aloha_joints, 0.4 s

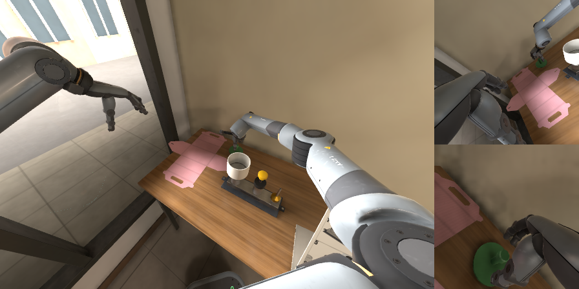R joints 66 41 -77 41 -123 48 -119, 742 -289 886, 0 1 -100, 86 -52 -1, 66, tips 17 6 124, 27 89 125, 6 87 125, -13 41 67. L joints 62 69 -36 107 91 -74 6, 603 176 1234, 0 0 -100, -71 70 -1, 96, tips 17 13 122, 29 -106 123, 6 -107 125, -18 -107 121. Torso joints 745. Base. Camera 131 -19 1504, 71 -17 -69, -23 -97 0
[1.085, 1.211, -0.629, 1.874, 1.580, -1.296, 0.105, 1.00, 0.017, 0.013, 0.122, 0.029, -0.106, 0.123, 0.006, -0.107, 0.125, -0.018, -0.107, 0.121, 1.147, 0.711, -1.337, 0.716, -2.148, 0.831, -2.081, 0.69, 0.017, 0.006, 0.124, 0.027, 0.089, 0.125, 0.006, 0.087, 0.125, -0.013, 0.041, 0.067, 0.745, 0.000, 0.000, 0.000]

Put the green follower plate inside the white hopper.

[1.085, 1.210, -0.629, 1.873, 1.580, -1.296, 0.105, 1.00, 0.017, 0.013, 0.122, 0.029, -0.106, 0.123, 0.006, -0.107, 0.125, -0.018, -0.107, 0.121, 1.142, 0.699, -1.339, 0.700, -2.155, 0.817, -2.076, 0.38, 0.017, 0.021, 0.124, 0.026, 0.074, 0.125, 0.006, 0.073, 0.125, -0.013, 0.040, 0.067, 0.745, 0.000, 0.000, 0.000]
